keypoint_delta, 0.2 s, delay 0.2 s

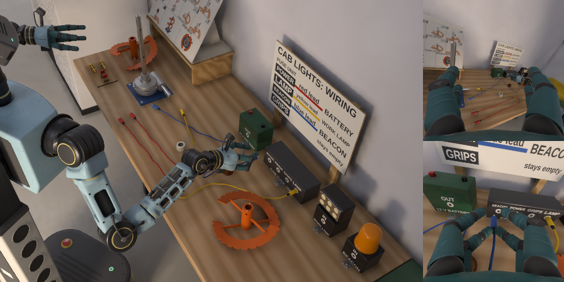R 138 1091 996, 79 39 47, 55 -13 -82, 23, tips 19 -20 131, 19 20 131, -19 9 128, -19 -9 128. L -430 819 1268, 100 7 4, 7 -31 -95, 112, tips 19 66 131, 19 -66 131, -19 -66 131, -19 66 131. Base. Camera 1180, 1 72 70, 100 -1 0

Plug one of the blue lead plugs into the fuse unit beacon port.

R518536504513484493512481482t500500500i500500500m500484491r500516491 L500500501501501500501501500 B500500500
